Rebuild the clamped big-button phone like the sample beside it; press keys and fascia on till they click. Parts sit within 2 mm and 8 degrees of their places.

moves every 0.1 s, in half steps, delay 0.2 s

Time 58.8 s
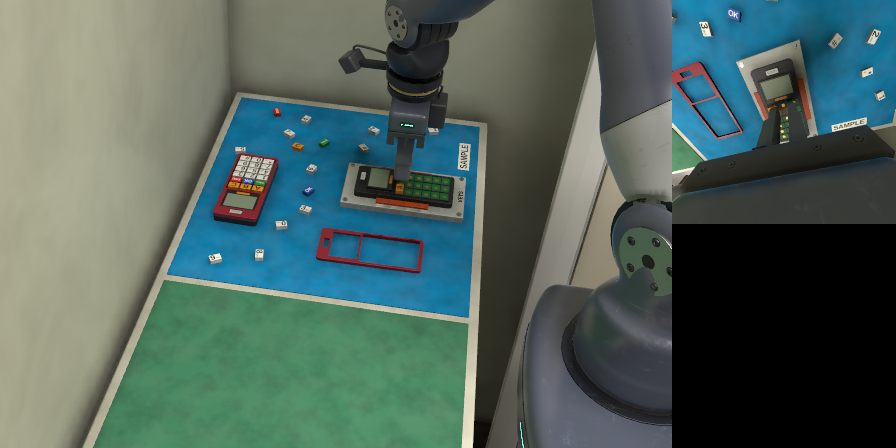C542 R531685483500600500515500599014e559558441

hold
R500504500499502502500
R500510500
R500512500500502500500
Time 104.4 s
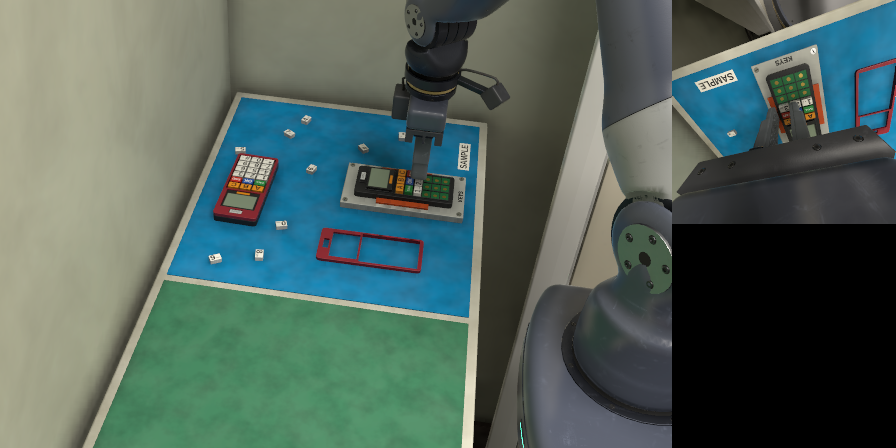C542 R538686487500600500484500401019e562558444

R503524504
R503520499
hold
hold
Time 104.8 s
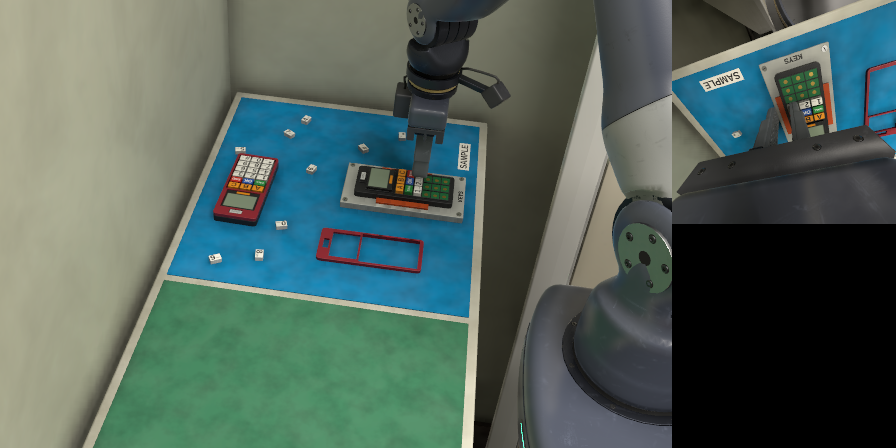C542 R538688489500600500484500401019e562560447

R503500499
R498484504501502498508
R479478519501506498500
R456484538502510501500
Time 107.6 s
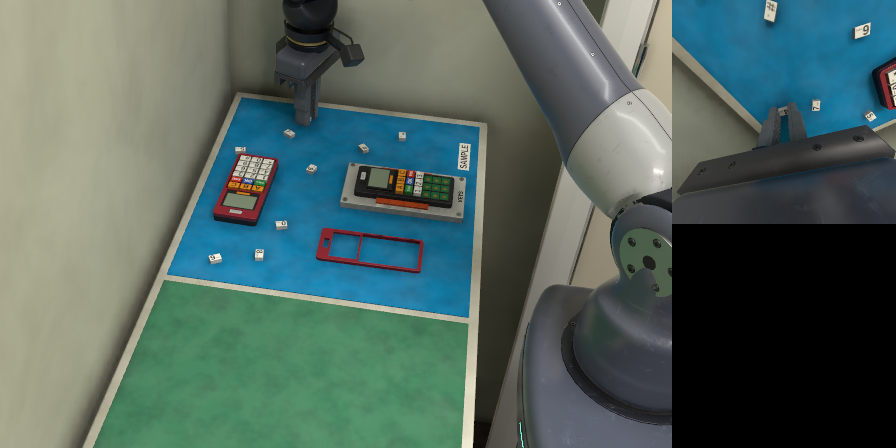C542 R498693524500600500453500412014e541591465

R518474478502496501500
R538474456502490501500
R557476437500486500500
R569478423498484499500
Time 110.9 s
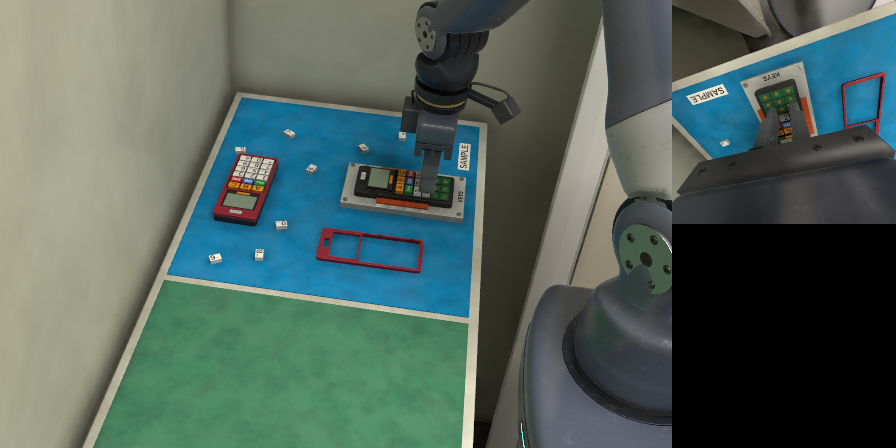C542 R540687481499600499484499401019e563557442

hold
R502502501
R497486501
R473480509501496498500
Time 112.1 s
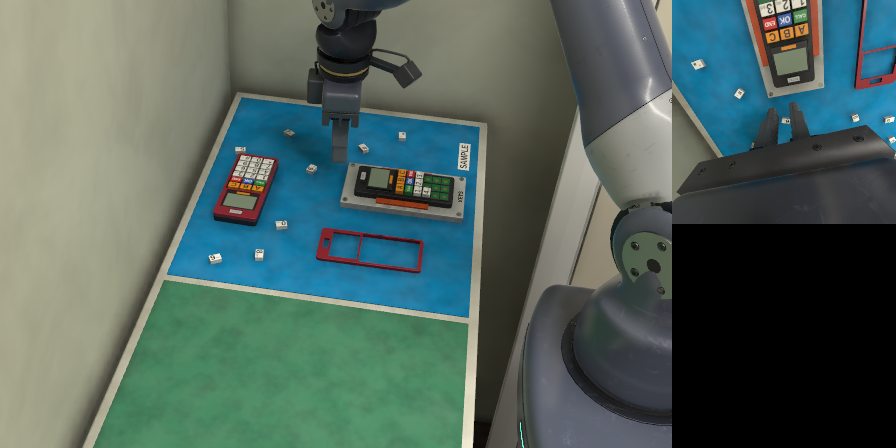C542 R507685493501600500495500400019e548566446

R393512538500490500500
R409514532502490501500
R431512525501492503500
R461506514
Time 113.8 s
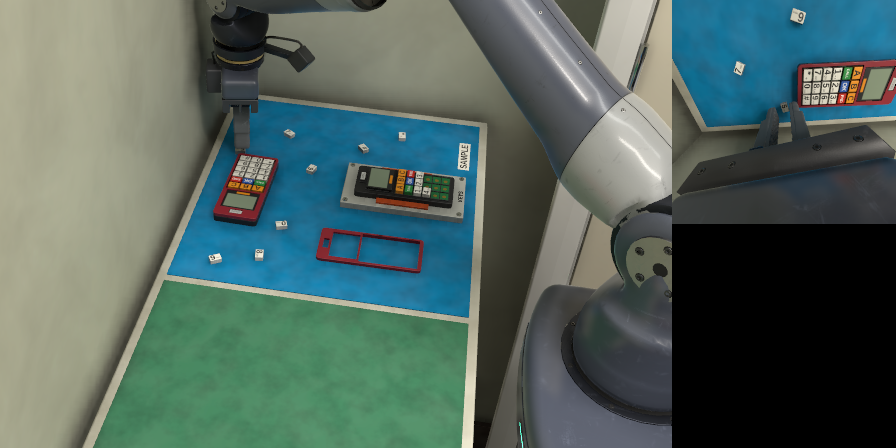C542 R476689504500600500506500400019e530589453

hold
R501514503
R501496498
R505476494501504498500
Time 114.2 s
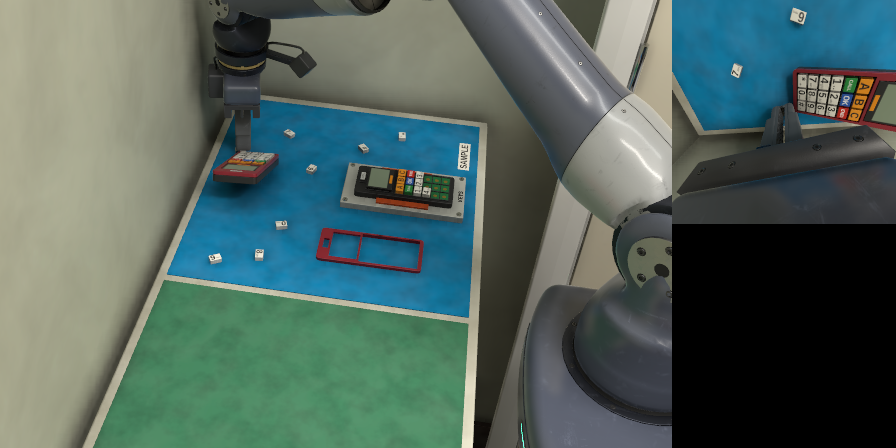C542 R477691503499600500506500400006e530589454

R529458488501524498500
R558450478500546500500
R588454468500568500500
R605460461500584500500
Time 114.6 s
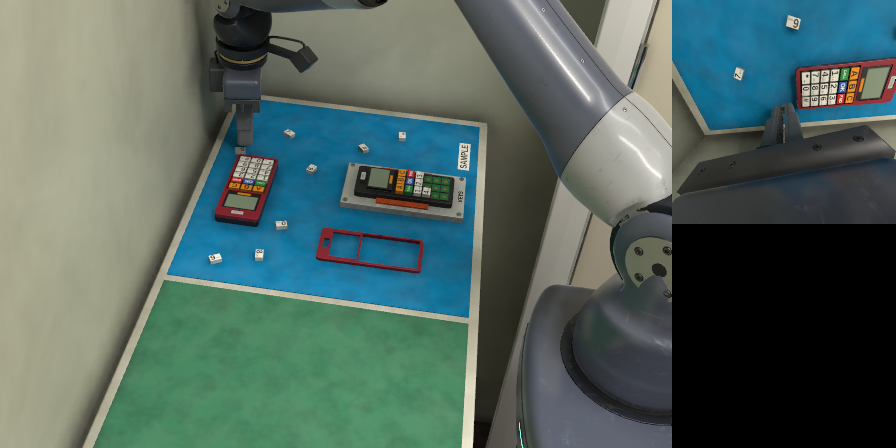C542 R479687503500600500499500400006e532585452

R613470459500590500500
R617480459500592500500
R615492460500592500500
R613500459500592500500
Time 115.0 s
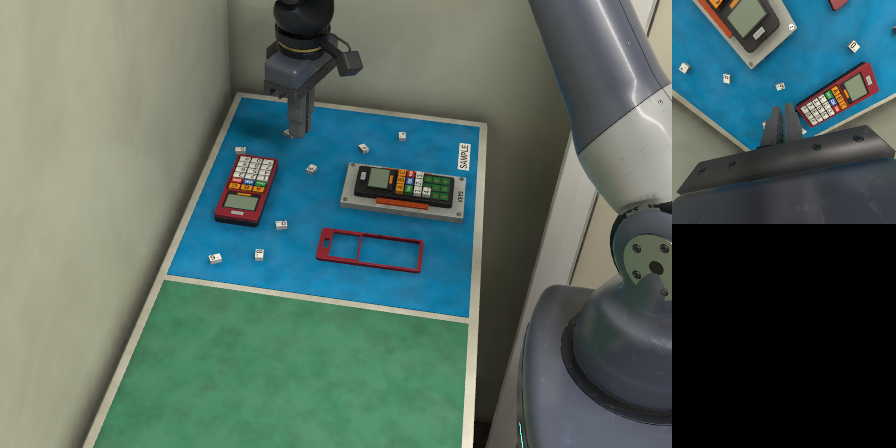C542 R500679495500600500444500417006e545568446

R613510459500592500500
R609520461498588499500
R596530466498576499500
R572534474500558500500
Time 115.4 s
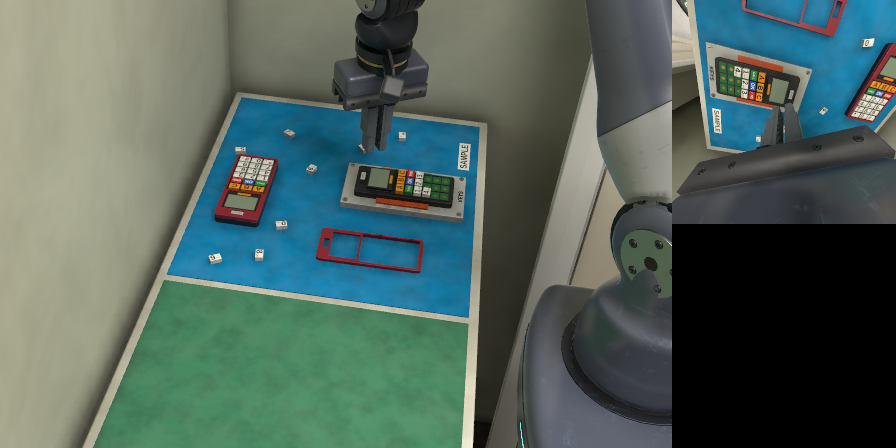C542 R525678486500600501404500472006e558557440

R539522484500532500500
hold
hold
R500500500
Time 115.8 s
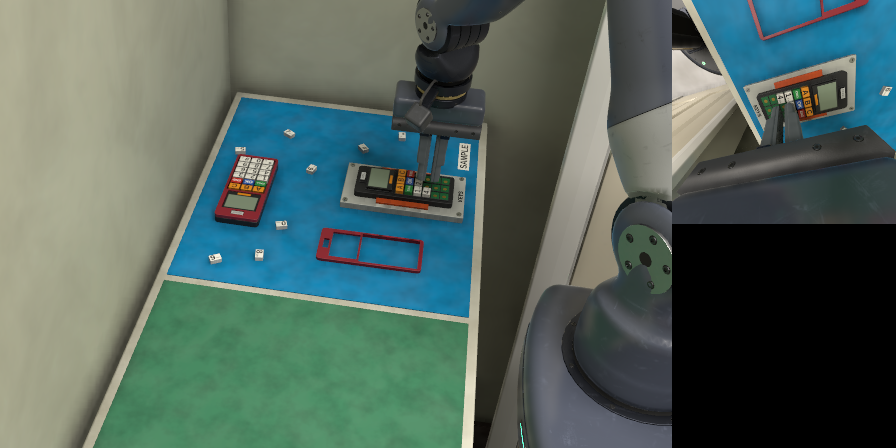C542 R540684481500600500401500515006e564555440

R496500503500496500511
R472496511500478500500
R441494519500454500500
R413496530501432498500
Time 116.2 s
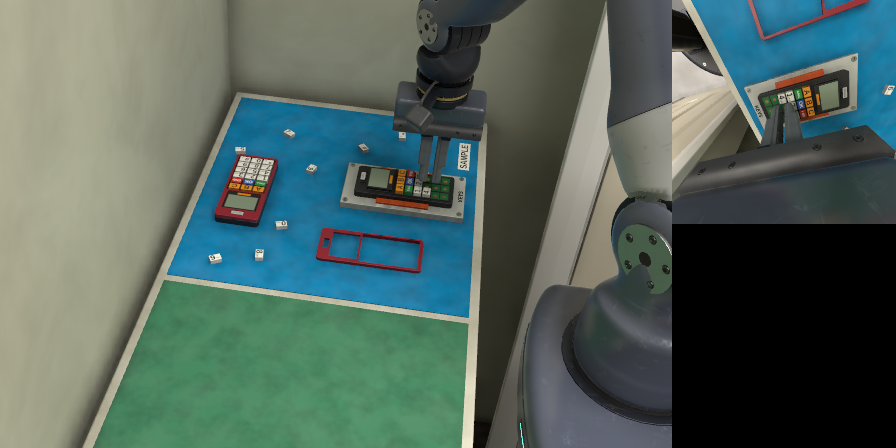C542 R540685481500600500401500514006e564556440

R396498537501416498500
R388500539500408500500
R388504539500408500500
R387506541500408500500
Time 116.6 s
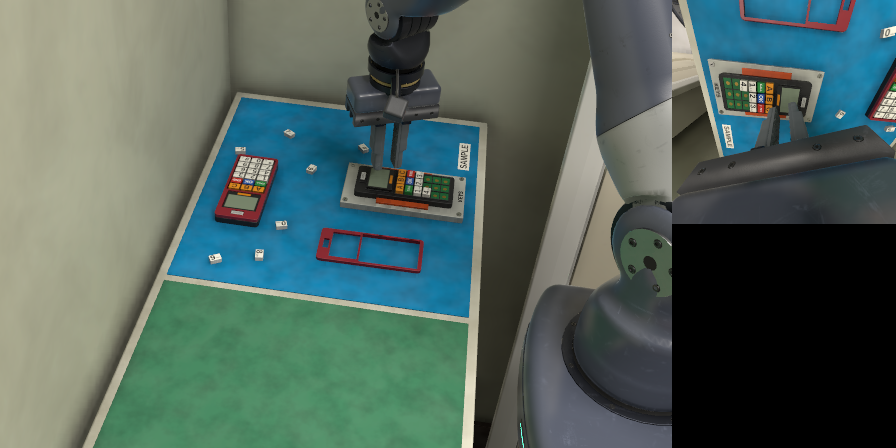C542 R523684487501600500405501468017e555560443

R387508541500408500500
R388510539499408502500
R391512539499410502500
R407514533502422501500
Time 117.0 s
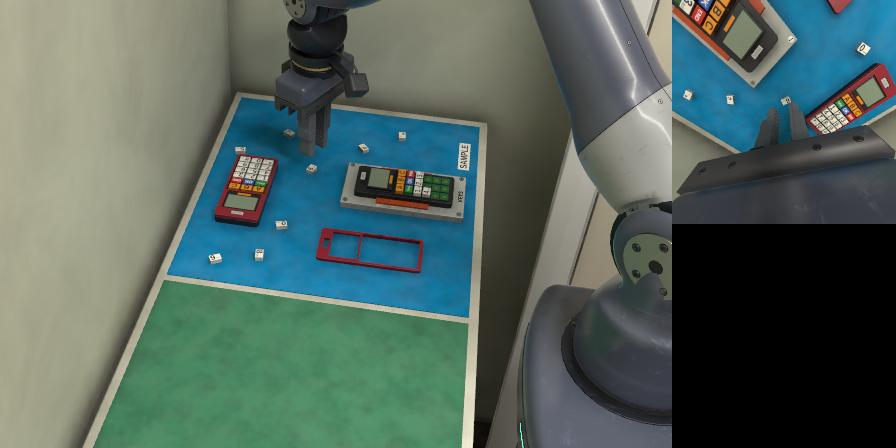C542 R502685495501600500440501420017e542572448

R431514525502442501500
R461508514501468503500
R488502505501488503500
hold
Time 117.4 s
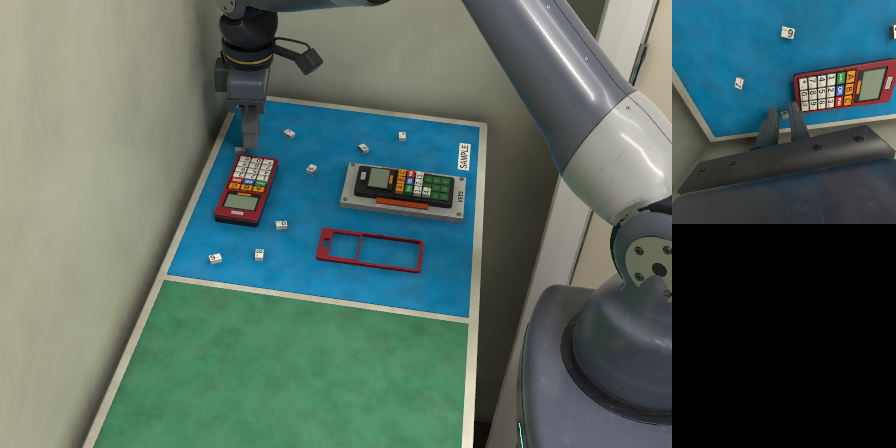C542 R478689503501600500502500400017e531587453

hold
R503512499500502500500
R503524499
R503520499
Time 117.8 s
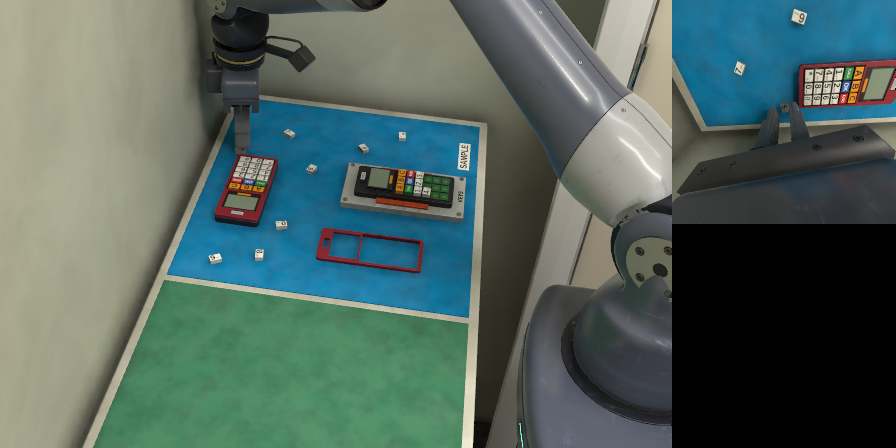C542 R476689504500600500507500400017e530588453

R501508498500500500491
hold
hold
R503498499
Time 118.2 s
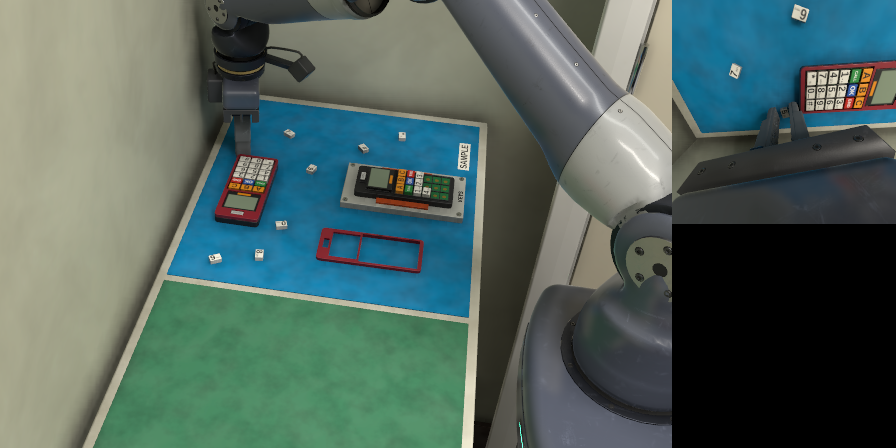C542 R477693504500600500507500400017e529590454

R503496499
R503480499
R506462496500504500500
R529454488502524501500
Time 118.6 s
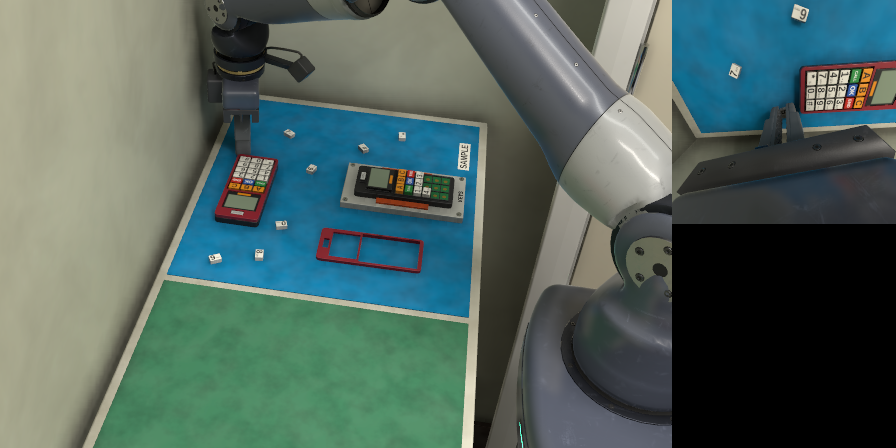C542 R477693504500600500507500400009e529590454

R557452480502546501500
R587454470500568500500
R605462461498584499500
R611472458499590502500
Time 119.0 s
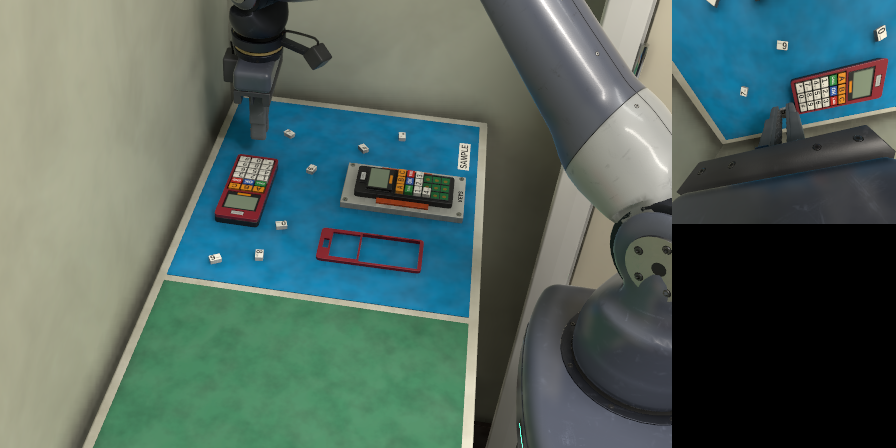C542 R485683501500600501482501402009e534581451

R613482459500590500500
R616492458498592499500
R613500459498592499500
R613510459500590500500
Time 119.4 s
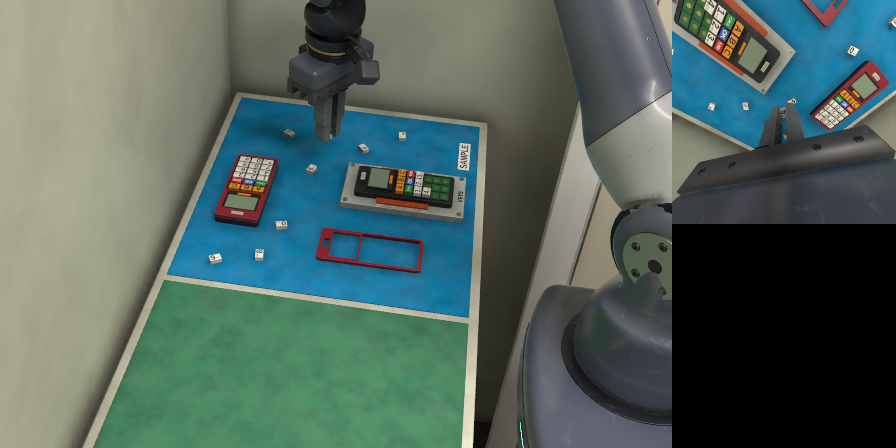C542 R509678492500600500425500434009e549564444

R610520460500588500500
R594530465500576500500
R572534474500560500500
R539522486498532499500
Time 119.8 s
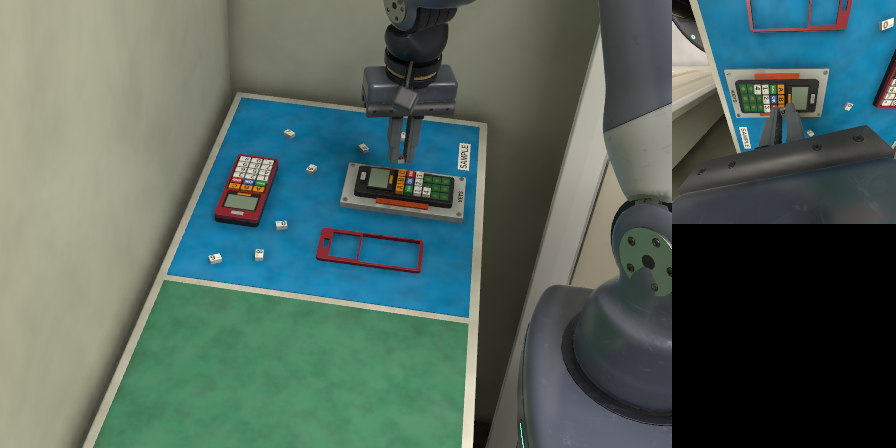C542 R533681483500600500400500495009e561556439

R514506494498512499500
hold
hold
R500500500
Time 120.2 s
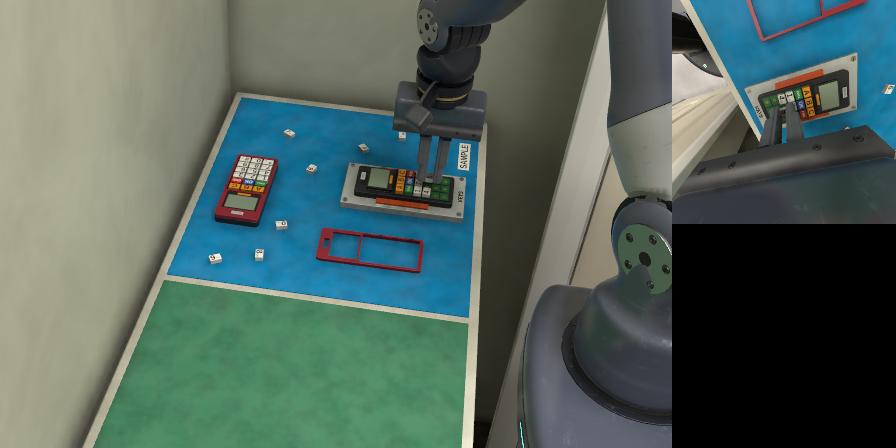C542 R540685481500600500401500516009e564556440

hold
R499502502
hold
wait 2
R498508499
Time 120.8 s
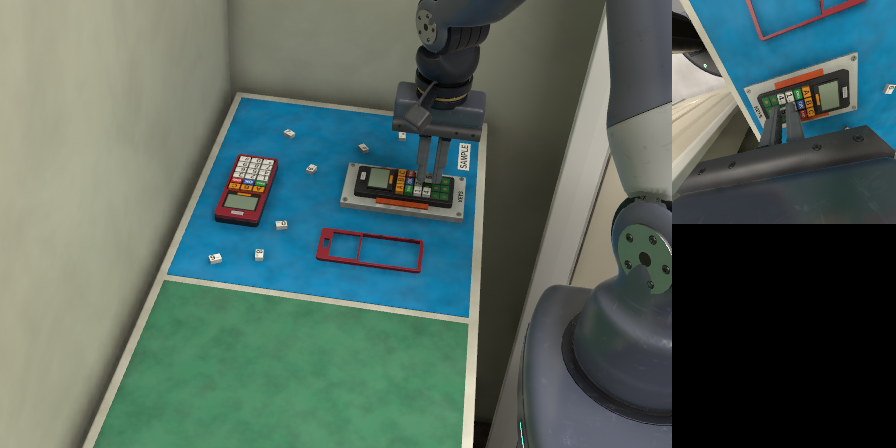C542 R540685481500600500401500516009e564556440

R498514499
R500514500
R500508500502500501505
hold
R501498498500500500500
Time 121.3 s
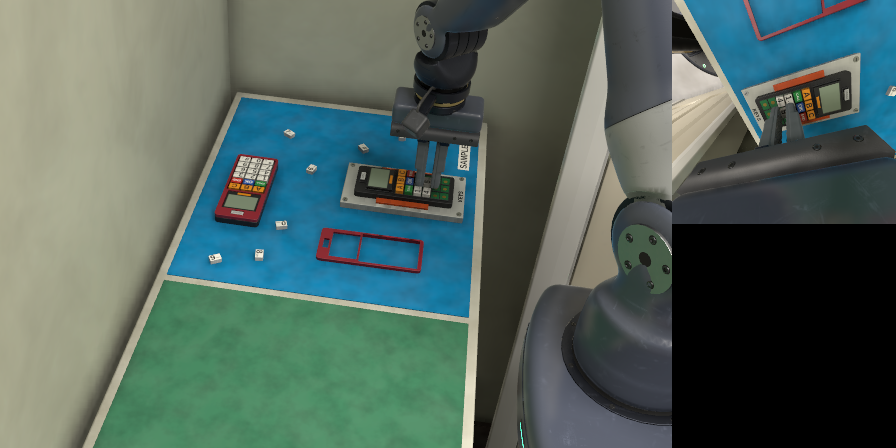C542 R540687481500600500401500516009e563557442

R503494499
R504490500
R513494500
R520504501
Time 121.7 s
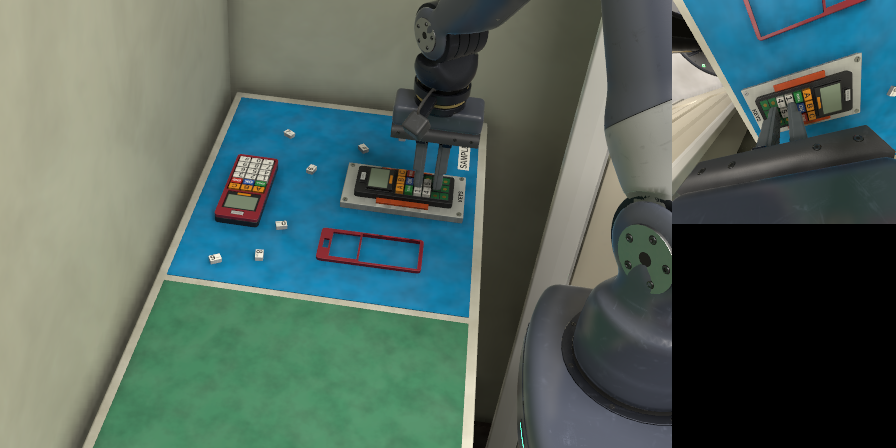C542 R540687481500600500401500516014e563557442

R513516502
R504524500
R502520501
hold
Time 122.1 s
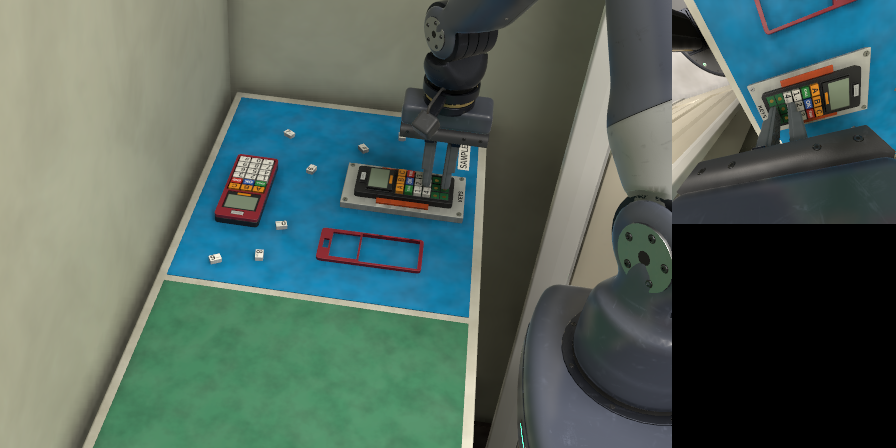C542 R543687481500600500401500516014e564557442

hold
R500500500
R497484501500496496512
R477474506501480498500
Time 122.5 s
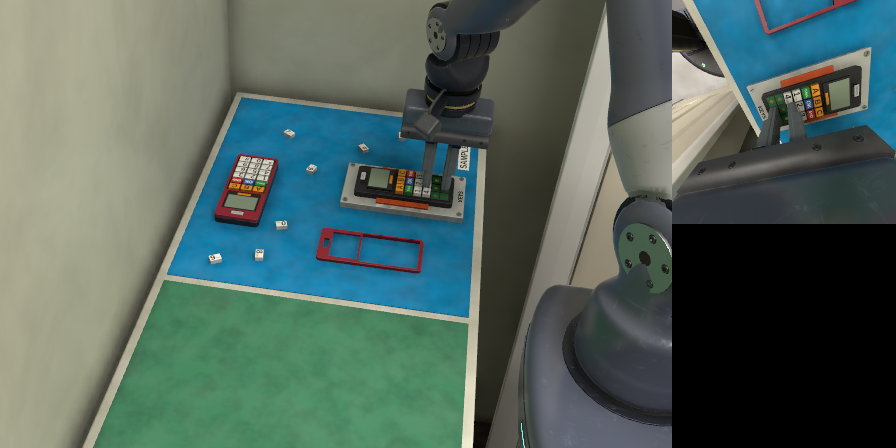C542 R543688481499600500401499516014e564557443

R452474514500462500500
R431482521500442500500
R418490525501430498500
R409498528500424500500
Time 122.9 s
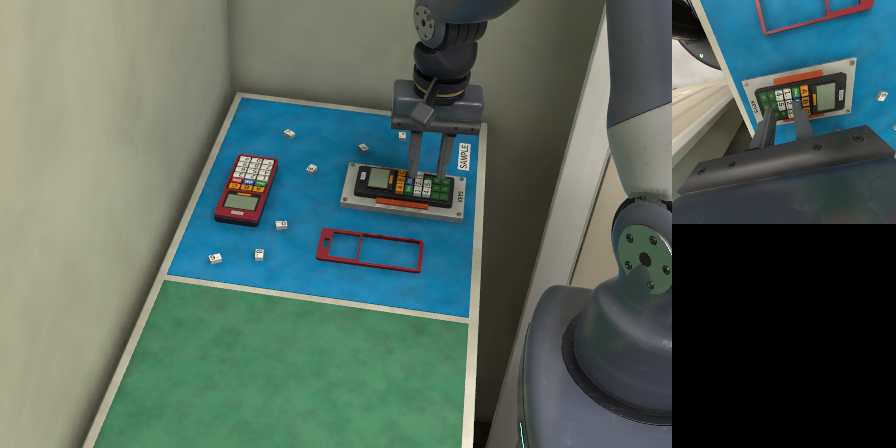C542 R539684482500600500400500506026e563556440

R408508527500422500500
R409516528500422500500
R413520525502426501500
R426526523502436501500
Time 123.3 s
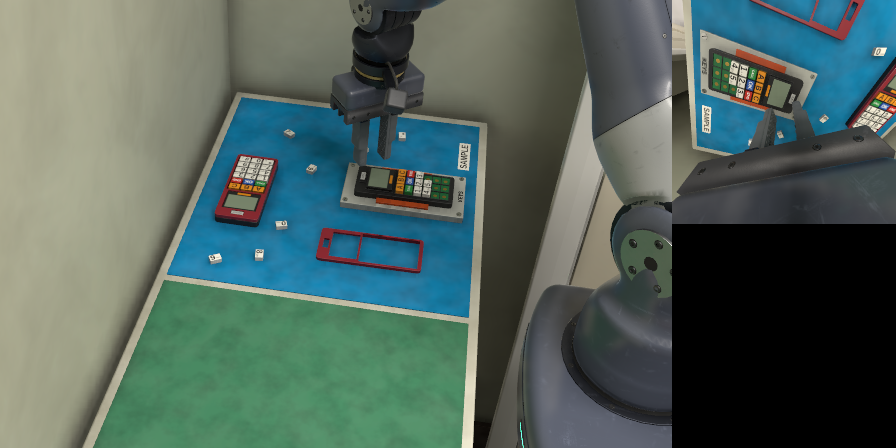C542 R519683489501600500415500448026e553562444

R442526517500450500500
R470516510499474502500
hold
hold
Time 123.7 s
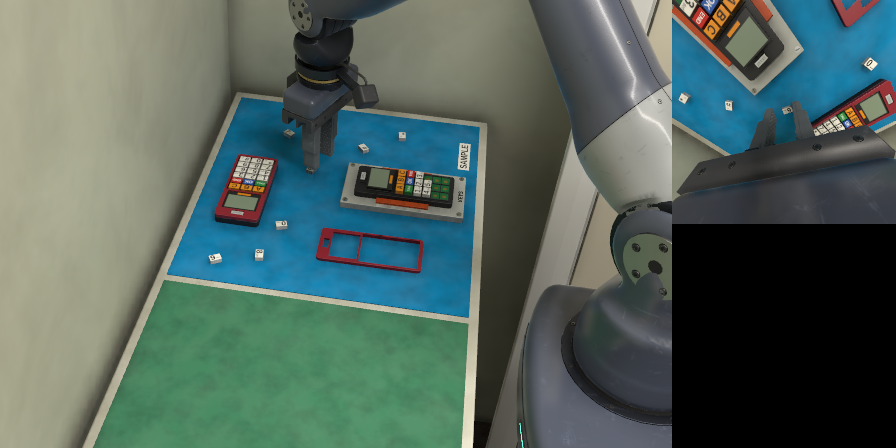C542 R502689494501600500448501414026e543571448

R501500498500500500500
hold
hold
R503510499
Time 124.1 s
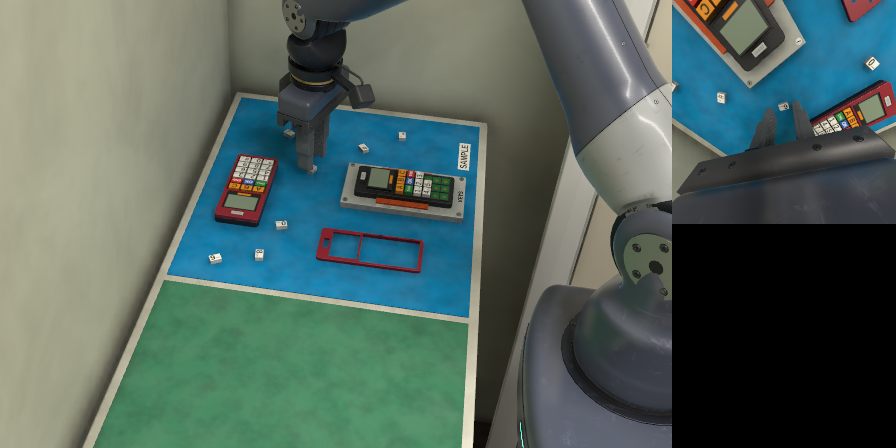C542 R501689494500600500451500413026e542572449

R502520501502500501494
R502518501
R503508499500500500487
hold
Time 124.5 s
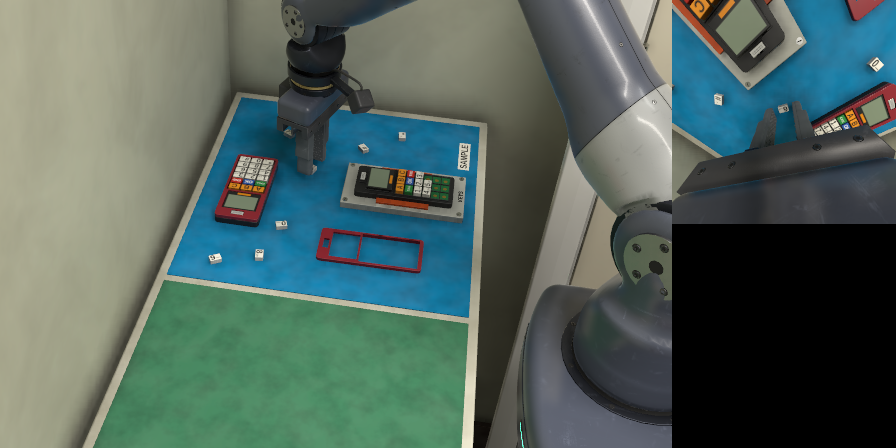C542 R501691494500600500452500412026e541573450

R501498498
R501488498
R505476498500500500497
R530462493500494500500
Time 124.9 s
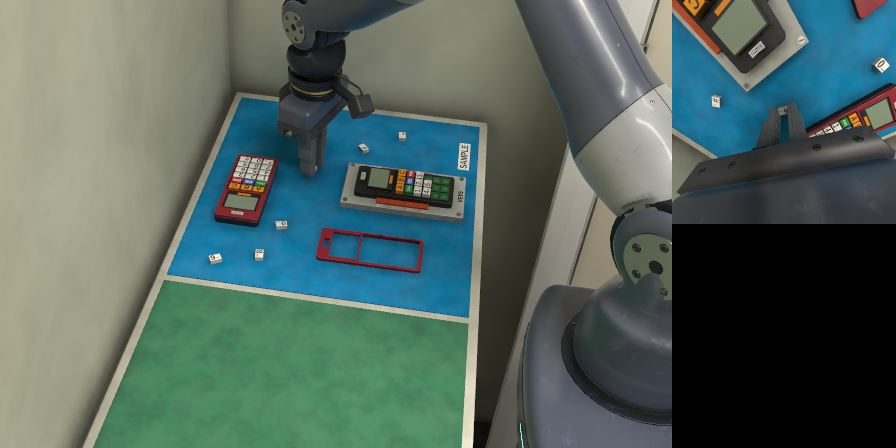C542 R501693494500600500452500412014e541574450

R558454487500486500500
R586454481500478500500
R606464477500472500500
R616482476500472500500
